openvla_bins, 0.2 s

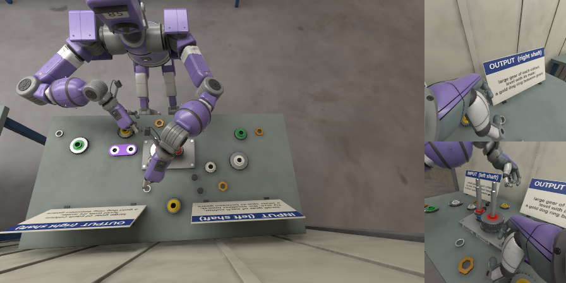R -328 -82 918, 39 16 91, 34 89 -31, 28, tips 16 17 107, 16 77 107, 6 43 74, -10 40 66. L -250 118 755, -53 23 82, 14 -93 35, 26, tips 16 -18 107, 16 -76 107, 7 -43 75, -10 -41 65. Base. Camera 944, 6 -35 -93

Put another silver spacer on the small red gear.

128 128 128 128 128 128 75 128 128 128 128 128 128 128 128 128 128 128 128 128 128 128 128 128 128 70 128 128 128 128 128 128 128 128 128 128 128 128 122 135 111
